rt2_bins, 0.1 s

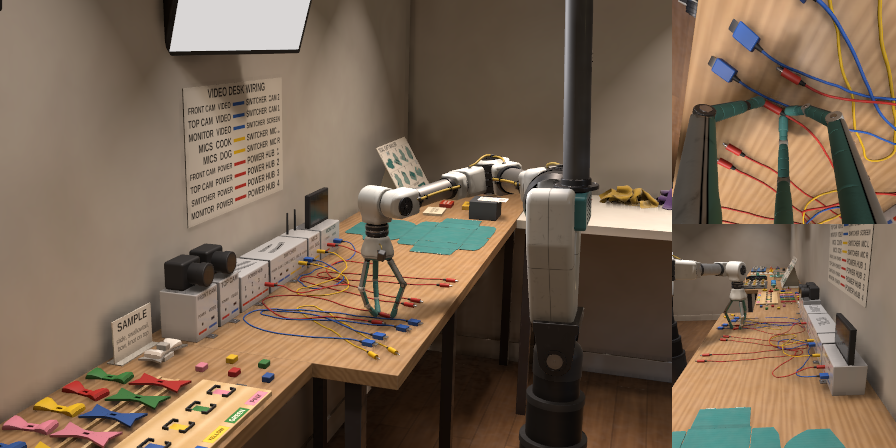R 483 -256 16, -3 0 -100, 100 -7 -3, 25, tips 0 -40 200, 7 4 200, -7 3 200. Base. Camera -145 1704 717, 35 -91 -22, -93 -36 0

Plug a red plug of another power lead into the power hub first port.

0 128 128 128 128 128 128 240 128 127 128 127 128 128 128 128 128 128 128 128
